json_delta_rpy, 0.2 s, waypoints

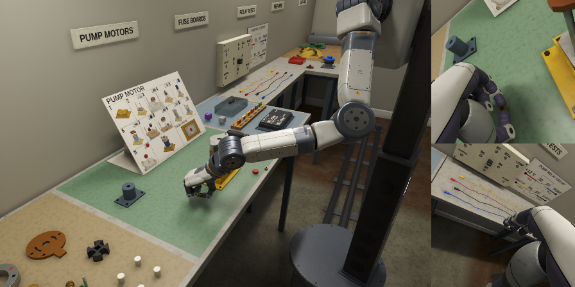R 305 -469 496, 0 0 -100, 100 0 0, 96, tips 15 -12 123, 21 106 124, 4 106 125, -13 107 122, -28 104 102. L 276 665 13, 0 0 -100, -92 -40 0, 0, tips 18 -34 106, 19 -54 108, 6 -43 68, -10 -40 61, -21 -39 55. Camera -264 1165 608, 60 -64 -48, -73 -69 0

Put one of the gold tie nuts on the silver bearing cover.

{"right": {"position": {"x": -0.1, "y": 0.0, "z": 0.0}}, "left": {"position": {"x": 0.0, "y": 0.1, "z": 5.1}, "thumb": {"thumb_x": 0.2, "thumb_y": -5.6, "thumb_z": -3.3}, "index": {"index_x": 1.8, "index_y": 8.7, "index_z": -4.9}, "middle": {"middle_x": 0.0, "middle_y": 0.0, "middle_z": -2.5}, "ring": {"ring_x": 0.0, "ring_y": -0.5, "ring_z": -2.7}, "little": {"little_x": -0.2, "little_y": 0.0, "little_z": -1.0}}}
